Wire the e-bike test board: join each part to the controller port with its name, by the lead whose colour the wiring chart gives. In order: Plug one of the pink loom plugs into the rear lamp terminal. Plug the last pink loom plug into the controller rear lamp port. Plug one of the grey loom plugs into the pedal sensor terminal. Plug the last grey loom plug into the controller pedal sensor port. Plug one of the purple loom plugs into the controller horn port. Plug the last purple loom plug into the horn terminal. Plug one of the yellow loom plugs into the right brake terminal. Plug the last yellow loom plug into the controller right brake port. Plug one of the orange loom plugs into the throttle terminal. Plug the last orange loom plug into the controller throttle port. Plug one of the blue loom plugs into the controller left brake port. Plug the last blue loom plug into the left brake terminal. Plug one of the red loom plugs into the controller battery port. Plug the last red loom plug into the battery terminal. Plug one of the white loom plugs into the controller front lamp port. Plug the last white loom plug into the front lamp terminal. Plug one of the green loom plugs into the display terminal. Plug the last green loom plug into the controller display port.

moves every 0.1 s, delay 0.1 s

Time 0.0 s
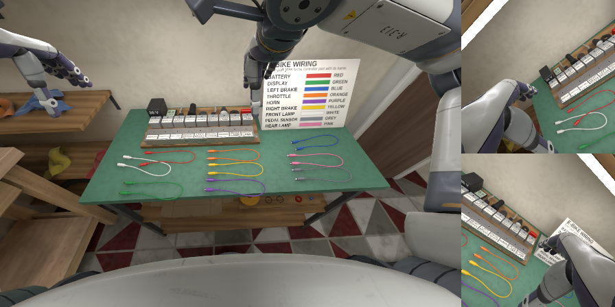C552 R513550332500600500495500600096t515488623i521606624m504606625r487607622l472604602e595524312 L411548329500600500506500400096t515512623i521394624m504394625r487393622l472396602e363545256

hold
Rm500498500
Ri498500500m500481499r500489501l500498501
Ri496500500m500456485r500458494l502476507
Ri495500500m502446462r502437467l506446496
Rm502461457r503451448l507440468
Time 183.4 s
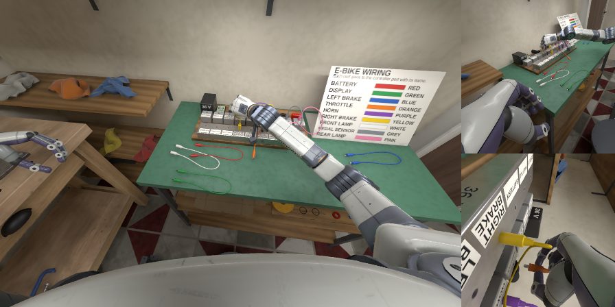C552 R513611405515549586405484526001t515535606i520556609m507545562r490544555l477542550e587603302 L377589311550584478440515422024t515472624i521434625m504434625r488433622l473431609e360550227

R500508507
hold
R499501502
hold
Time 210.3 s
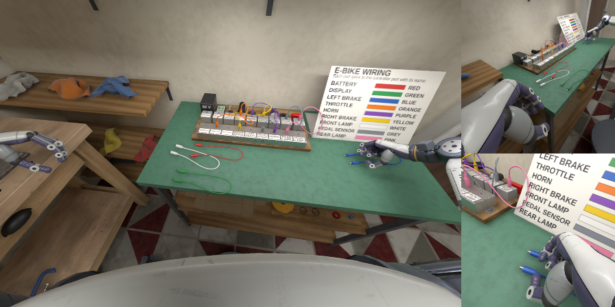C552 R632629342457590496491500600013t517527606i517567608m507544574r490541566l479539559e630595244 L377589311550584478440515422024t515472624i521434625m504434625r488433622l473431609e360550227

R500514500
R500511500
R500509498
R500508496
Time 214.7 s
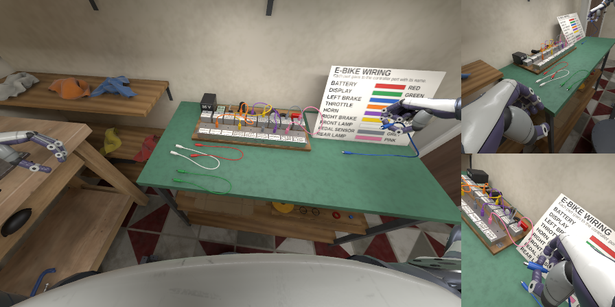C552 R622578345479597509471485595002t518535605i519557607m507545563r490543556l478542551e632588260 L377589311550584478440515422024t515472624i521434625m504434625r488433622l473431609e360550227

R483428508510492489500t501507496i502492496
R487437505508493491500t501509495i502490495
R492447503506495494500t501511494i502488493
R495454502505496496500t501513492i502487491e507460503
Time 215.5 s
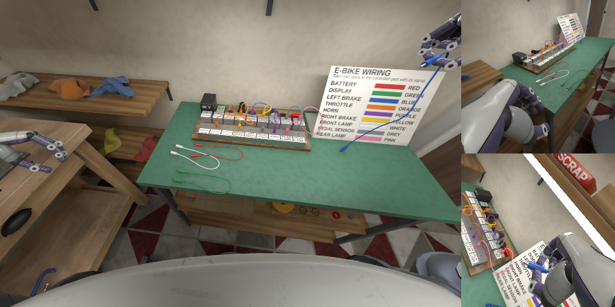C552 R613534348496597524454477586001t519535605i519556607m507545563r490543556l478542551e635558273 L377589311550584478440515422024t515472624i521434625m504434625r488433622l473431609e360550228

R468473488503496498500e493489518
R465486487502495498500e499490504
R462495485502493498500i501493495e501494498
R457500483501492499500t501507496i502492495
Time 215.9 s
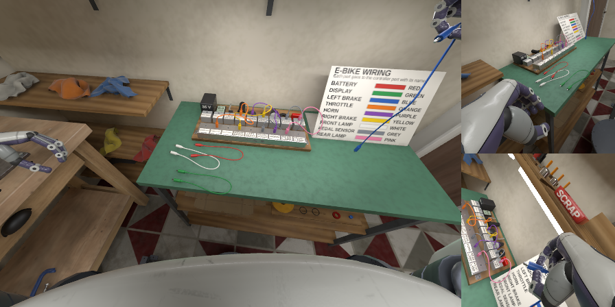C552 R602524343498596527448476582002t518535606i518557608m507545563r490543556l478542551e634554276 L377589311550584478440515422024t515472624i521434625m504434625r488433622l473431609e360550227

R449500481501492499500
R440501479501492499500t501508495i502491495
R433500476501491499500t501510494i502489493
R429500474501491500500t501512493i502487492e489488521
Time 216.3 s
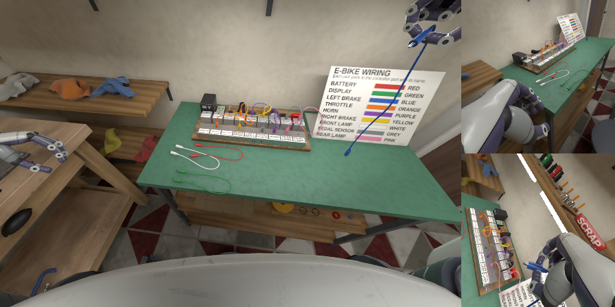C552 R581525336497596528439476575001t518535605i519557608m507545563r490543556l478542551e631554282 L377589311550584478440515422024t515472624i521434625m504434625r488433622l473431609e360550227

R428500474501491500500t501514492i502486491e485484525 Le500499500
R429500474501491500500t501516491i502484490e479483531
R432501475501491499500t501517490i503484489
R438500478501491499500t501519489i504482489
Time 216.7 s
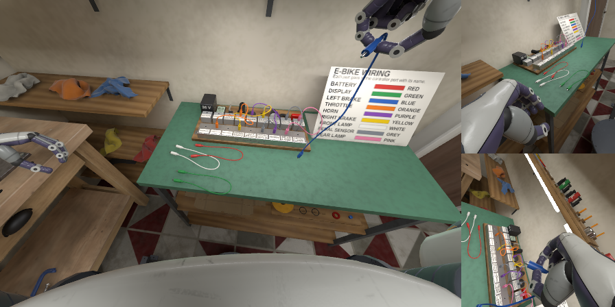C552 R553525325495595529430475567001t519535605i519556607m507545563r490543556l478542551e623548294 L377589311550584478440515422024t515472624i521434625m504434625r488433622l473431609e360550228

R447501481502492499500
R456503484502492500500t501517490i503483490
R462509490503493499500t501515492i503485491
R465519500503494499500t500512494i502488493m500500499
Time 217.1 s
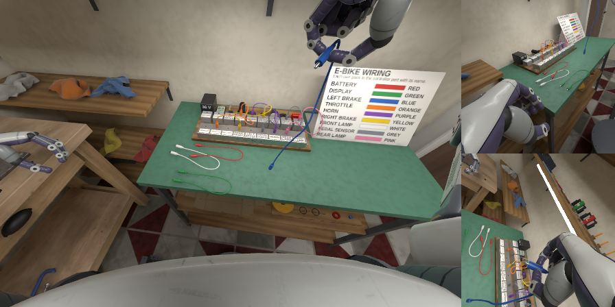C552 R534526318493595531423475559001t518535606i519556608m507545563r490543556l478542551e613543304 L377589311550584478440515422024t515472624i521434625m504434625r488433622l473431609e360550228

R468531516504495498500t500509495i502491495
R474543535505496497500t500509495i500491495
R483553549508496495500t501510494i499490494
R492560555513496493500t502512493i501488493m500500501e503552495
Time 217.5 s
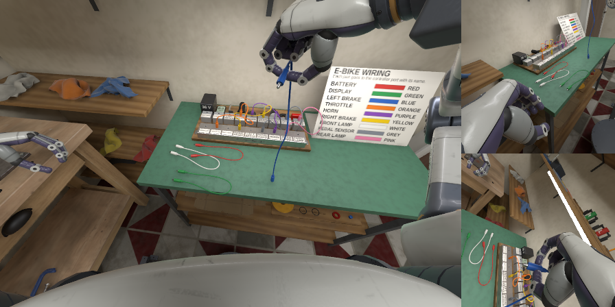C552 R522539326495593536419475552001t517535606i519556608m507545562r490543556l478542551e609552308 L377589311550584478440515422024t515472624i521434625m504434625r488433622l473431609e360550227

R498565554517496490500t502514492i503487492
R500566551521496487500t502516491i503485491
R501568548523495484500t502518489i504484489
R501568545524495482500t502519488i504482488
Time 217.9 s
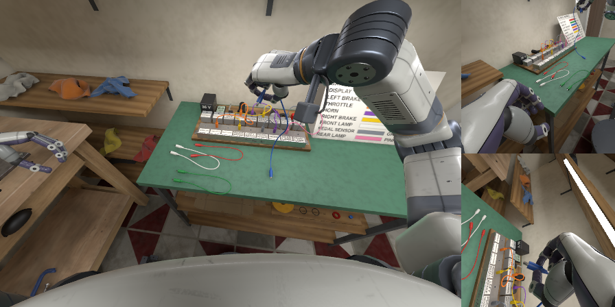C552 R520563347505583556412477542001t518535606i519556608m507545563r490543556l478542551e611570304 L377589311550584478440515421024t515472624i521434625m504434625r488433622l473431609e360550227

R501569544523495481500
R501568544522495481500
R501567542519495482500
R501564539516496484500
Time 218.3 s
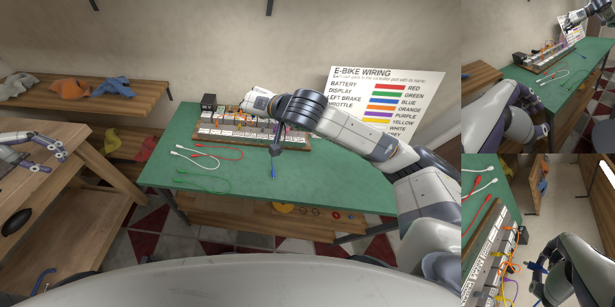C552 R521588365518560578406488531000t518535606i519556608m507545563r490543556l478542551e611584298 L377589311550584478440515421024t515472624i521434625m504434625r488433622l473431609e360550227

R501558534513497487500
R502548528509498491500
R502535520505499494500
R502521513
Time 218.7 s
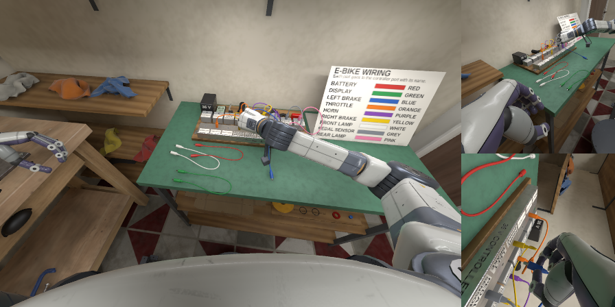C552 R521608377523545586403499526000t518535606i519556608m507545563r490543556l478542551e607592296 L377589311550584478440515421024t515472624i521434625m504434625r488433622l473431609e360550227

R501511507501500499500t502518489i504483489e499502501
Rt502514492i503487492m500500499
Rt501509495i502491495r499501499l500501499
Rl500501500
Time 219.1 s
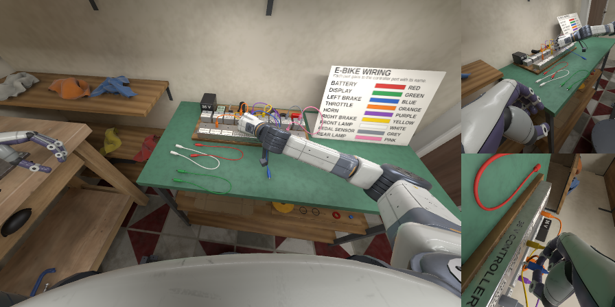C552 R521611380523543587403500526001t518535606i519556608m507545562r490543556l478542551e607592296 L377589311550584478440515421024t515472624i521434625m504434625r488433622l473431609e360550227

R501500500
hold
hold
Rm500500501r500499501l501499500
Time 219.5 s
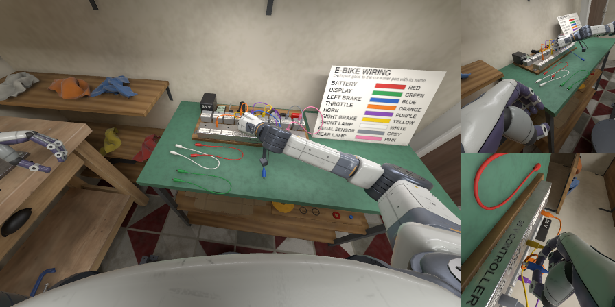C552 R521611380523544587403500526001t518535606i519556608m507545562r489544555l478543550e607592296 L377589311550584478440515421024t515472624i521434625m504434625r488433622l473431609e360550227

hold
hold
hold
hold
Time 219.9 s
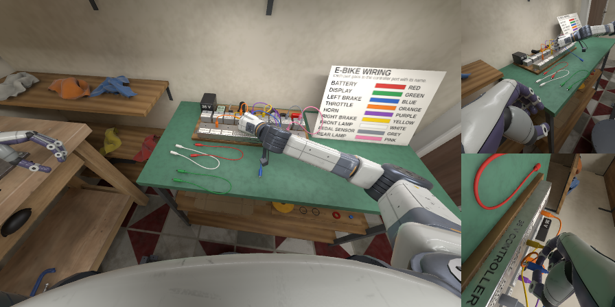C552 R521611380523544587403500526001t518535606i519556608m507545563r490543556l478542551e607592296 L377589311550584478440515421024t515472624i521434625m504434625r488433622l473431609e360550227

hold
hold
hold
hold
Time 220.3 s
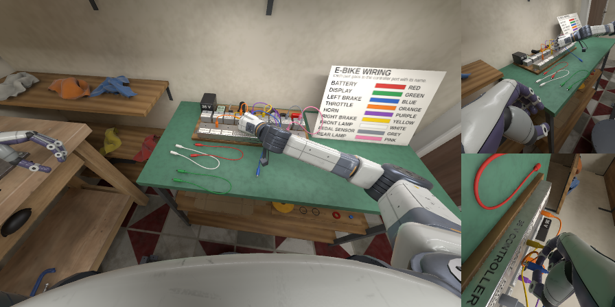C552 R521611380523544587403500526001t518535606i519556608m507545563r490543556l478542551e607592296 L377589311550584478440515421024t515472624i521434625m504434625r488433622l473431609e360550227

hold
hold
hold
hold
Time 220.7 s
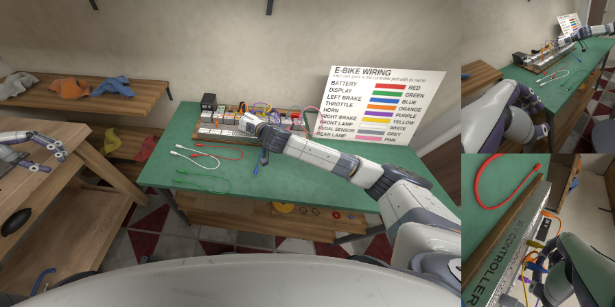C552 R521611380523544587403500526001t518535606i519556608m507545563r490543556l478542551e607592296 L377589311550584478440515421024t515472624i521434625m504434625r488433622l473431609e360550227

hold
hold
hold
hold
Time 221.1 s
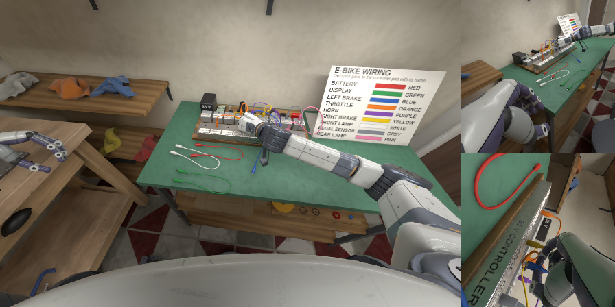C552 R521611380523544587403500526001t518535606i519556608m507545563r490543556l478542551e607592296 L377589311550584478440515421024t515472624i521434625m504434625r488433622l473431609e360550227

hold
hold
hold
hold
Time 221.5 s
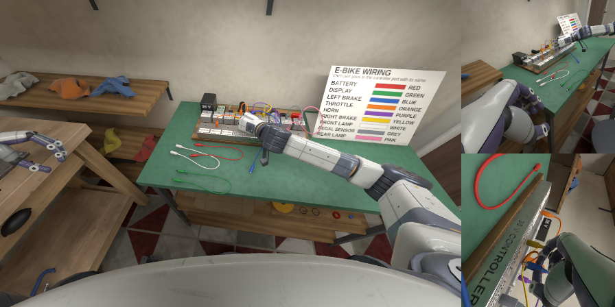C552 R521611380523544587403500526001t518535606i519556608m507545563r490543556l478542551e607592296 L377589311550584478440515421024t515472624i521434625m504434625r488433622l473431609e360550227

hold
hold
hold
hold
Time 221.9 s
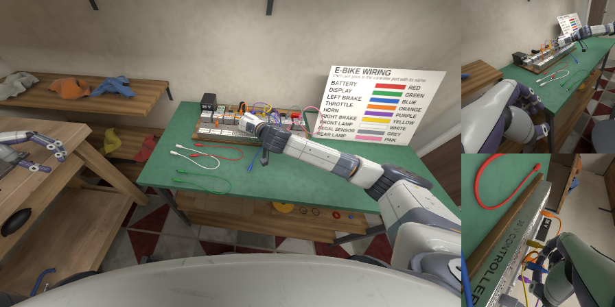C552 R521611380523544587403500526001t518535606i519556608m507545563r490543556l478542551e607592296 L377589311550584478440515421024t515472624i521434625m504434625r488433622l473431609e360550227

hold
hold
hold
hold
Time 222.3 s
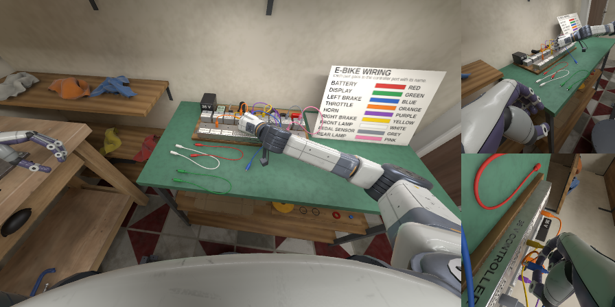C552 R521611380523544587403500526001t518535606i519556608m507545563r490543556l478542551e607592296 L377589311550584478440515421024t515472624i521434625m504434625r488433622l473431609e360550227

hold
hold
hold
hold
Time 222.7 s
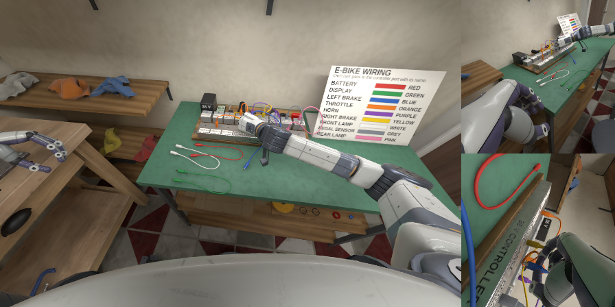C552 R521611380523544587403500526001t518535606i519556608m507545563r490543556l478542551e607592296 L377589311550584478440515421024t515472624i521434625m504434625r488433622l473431609e360550227

hold
hold
hold
hold
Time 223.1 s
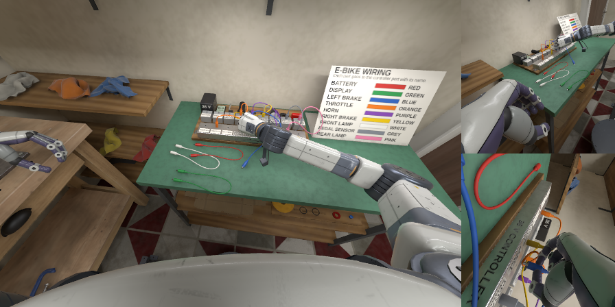C552 R521611380523544587403500526001t518535606i519556608m507545563r490543556l478542551e607592296 L377589311550584478440515421024t515472624i521434625m504434625r488433622l473431609e360550227

hold
hold
hold
hold
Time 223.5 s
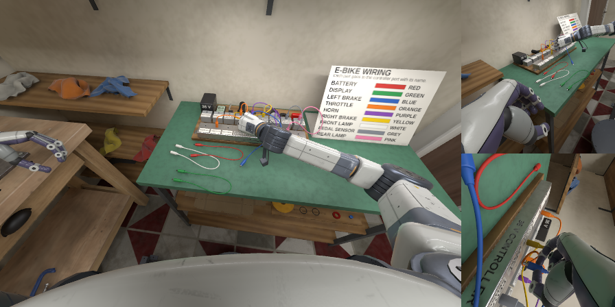C552 R521611380523544587403500526001t518535606i519556608m507545563r490543556l478542551e607592296 L377589311550584478440515421024t515472624i521434625m504434625r488433622l473431609e360550227

hold
hold
hold
hold
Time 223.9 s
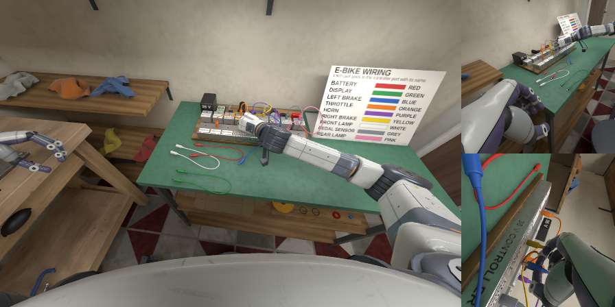C552 R521611380523544587403500526001t518535606i519556608m507545563r490543556l478542551e607592296 L377589311550584478440515421024t515472624i521434625m504434625r488433622l473431609e360550227

hold
hold
hold
Rt502509496
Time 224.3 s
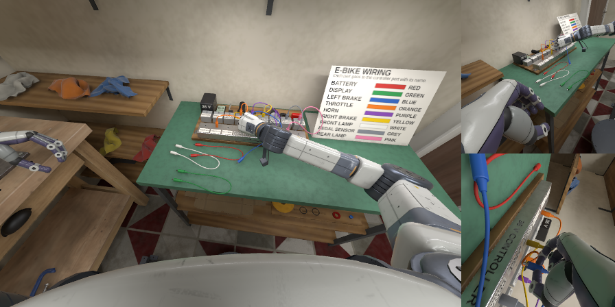C552 R521611380523544587403500526001t518535606i519556608m507545563r490543556l478542551e607592296 L377589311550584478440515421024t515472624i521434625m504434625r488433622l473431609e360550227

hold
hold
hold
hold
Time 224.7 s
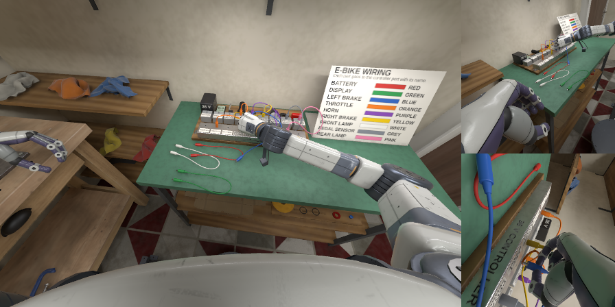C552 R521611380523544587403500526001t518534606i519556608m507545563r490543556l478542551e607592296 L377589311550584478440515421024t515472624i521434625m504434625r488433622l473431609e360550227

hold
hold
hold
hold
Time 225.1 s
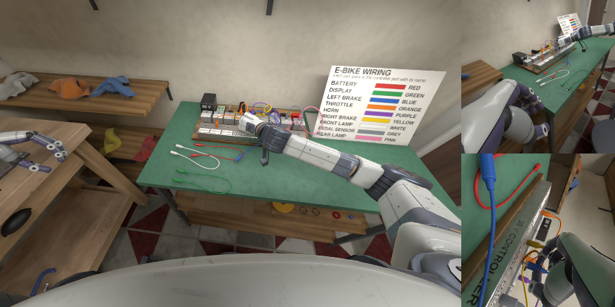C552 R521611380523544587403500526002t518534606i519556608m507545563r490543556l478542551e607592296 L377589311550584478440515421024t515472624i521434625m504434625r488433622l473431609e360550227

hold
hold
hold
hold
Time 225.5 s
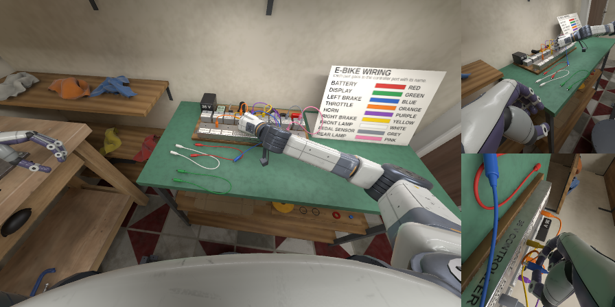C552 R521611380523544587403500526002t518534606i519556608m507545563r490543556l478542551e607592296 L377589311550584478440515421024t515472624i521434625m504434625r488433622l473431609e360550227

hold
hold
hold
hold
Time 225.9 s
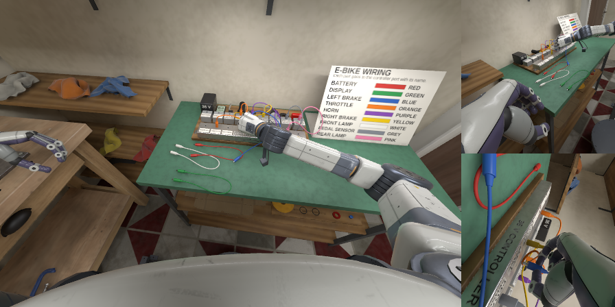C552 R521611380523544587403500526002t518534606i519556608m507545563r490543556l478542551e607592296 L377589311550584478440515421024t515472624i521434625m504434625r488433622l473431609e360550227

hold
hold
R503501503501500504500
R506502505502500507500
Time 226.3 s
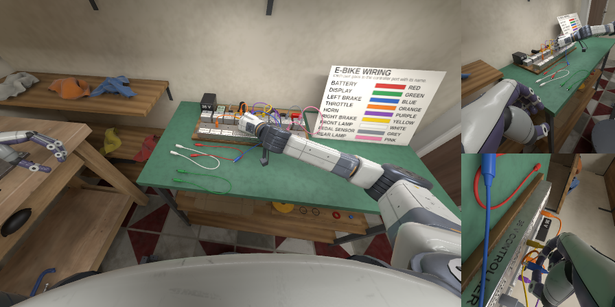C552 R522611380523544587403499526002t518534606i519556608m507545563r490543556l478542551e607593296 L377589311550584478440515421024t515472624i521434625m504434625r488433622l473431609e360550227

R508504506503500509500
R507503504503500508500
R504504502502500505500
R501504501
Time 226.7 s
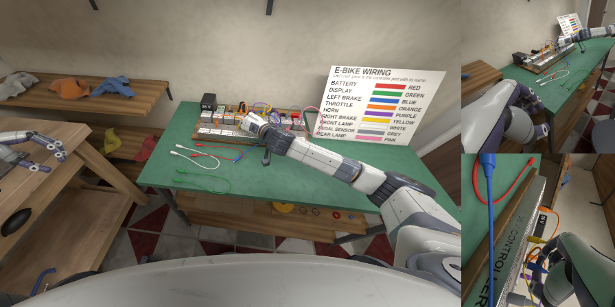C552 R524613382518543588404488526002t518534606i519556608m507545563r490543556l478542551e609596292 L377589311550584478440515421024t515472624i521434625m504434625r488433622l473431609e360550227

R499504500
R499504500
R500504500
R500504500
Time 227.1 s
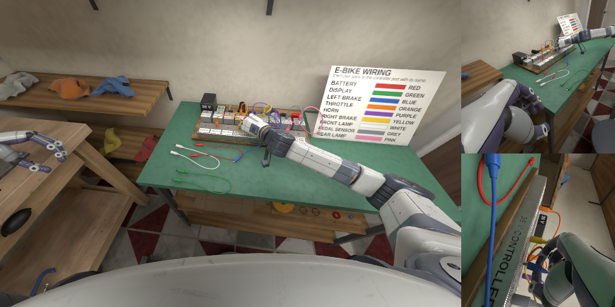C552 R524614382518543589404488526002t518534606i519556608m507545563r490543556l478542551e609597291 L377589311550584478440515421024t515472624i521434625m504434625r488433622l473431609e360550227

hold
Rt501511494i501489493
Rt502513493i502487492
Rt502515492i502486491
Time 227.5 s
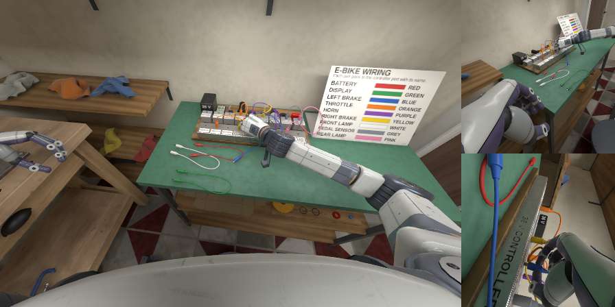C552 R524615382518543589404488526001t518534606i519556608m507545563r490543556l478542551e609597291 L377589311550584478440515422024t515472624i521434625m504434625r488433622l473431609e360550228

Rt502518490i503483489
R500503500t503521488i505481487
R499506499
R498508498
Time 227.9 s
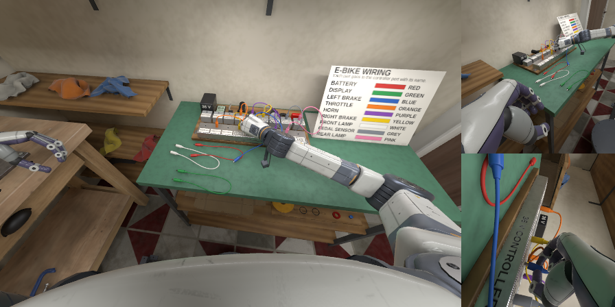C552 R524615382518542589404488526001t517535606i519556608m507545563r490543556l478542551e609597291 L377589311550584478440515422024t515472624i521434625m504434625r488433622l473431609e360550228

R498508498
R499509499
R500509499
R500510499
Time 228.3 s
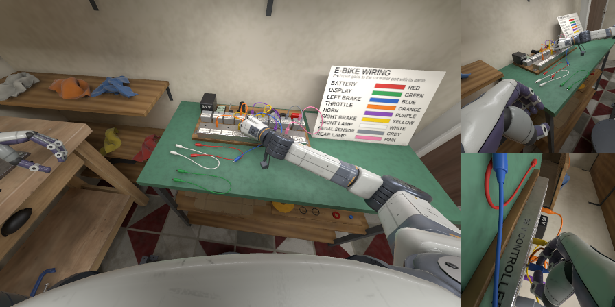C552 R523616382518542589404487526001t515535606i518556608m507545563r490543556l478542551e608598291 L377589311550584478440515422024t515472624i521434625m504434625r488433622l473431609e360550228

R500510499
R501510500
R501511500
R501511500
